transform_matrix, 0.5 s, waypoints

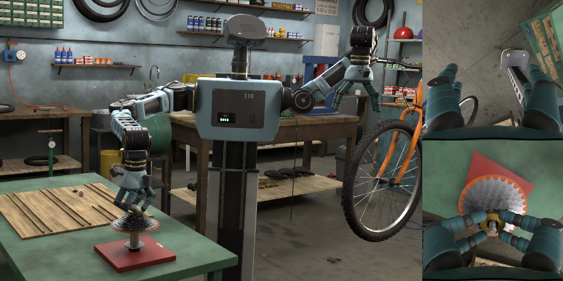R 584 -297 128, 0 0 -100, -88 48 0, 15, tips 19 -15 109, 19 16 109, -19 17 109, -19 -16 108. L 352 369 444, 0 0 -100, 0 -100 0, 112, tips 19 66 131, 19 -66 131, -19 -66 131, -19 66 131. Base. Camera 1946 -56 595, -98 -2 -17, -3 100 4
right matrix: -0.476 -0.880 0.001 0.584 -0.880 0.476 0.002 -0.297 -0.003 0.000 -1.000 0.128; gripper: 0.015; thumb: 0.019 -0.015 0.109; index: 0.019 0.016 0.109; middle: -0.019 0.017 0.109; ring: -0.019 -0.016 0.108
left matrix: 1.000 0.000 -0.002 0.352 0.000 -1.000 -0.001 0.369 -0.002 0.001 -1.000 0.444; gripper: 0.112; thumb: 0.019 0.066 0.131; index: 0.019 -0.066 0.131; middle: -0.019 -0.066 0.131; ring: -0.019 0.066 0.131
base: 0.000 0.000 0.000

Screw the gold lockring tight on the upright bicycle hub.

right matrix: -0.996 0.088 0.002 0.584 0.088 0.996 -0.001 -0.296 -0.002 0.000 -1.000 0.127; gripper: 0.000; thumb: 0.019 -0.012 0.106; index: 0.019 0.008 0.104; middle: -0.019 0.008 0.104; ring: -0.019 -0.009 0.104
left matrix: 1.000 0.000 -0.001 0.353 0.000 -1.000 0.000 0.369 -0.001 0.000 -1.000 0.444
base: 0.000 0.000 0.001
